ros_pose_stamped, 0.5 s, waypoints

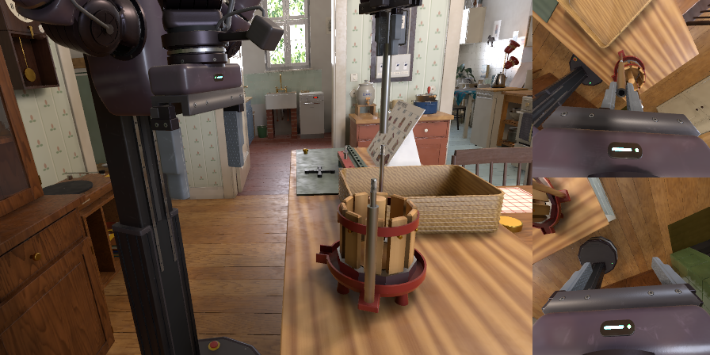R 393 -350 336, 0 0 -100, 0 -100 0, 110. L 545 99 472, 0 0 -100, 89 -46 0, 17. Base. Camera 617 -664 447, -41 86 -31, 91 41 -6
right_pose: {position: {x: 0.3926, y: -0.3501, z: 0.3364}, orientation: {x: 1.000, y: 0.000, z: -0.001, w: 0.000}}
right_gripper: {position: 0.1100}
left_pose: {position: {x: 0.5445, y: 0.0991, z: 0.4722}, orientation: {x: 0.855, y: 0.519, z: 0.001, w: 0.000}}
left_gripper: {position: 0.0173}
base: {forward: 0.0000, left: 0.0000, turn_left: 0.000}

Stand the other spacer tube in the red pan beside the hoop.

right_pose: {position: {x: 0.3925, y: -0.3504, z: 0.3363}, orientation: {x: 1.000, y: 0.000, z: -0.001, w: 0.001}}
left_pose: {position: {x: 0.5452, y: 0.0983, z: 0.2808}, orientation: {x: 0.855, y: 0.519, z: 0.001, w: -0.001}}
left_gripper: {position: 0.0000}
base: {forward: 0.0001, left: 0.0000, turn_left: 0.000}
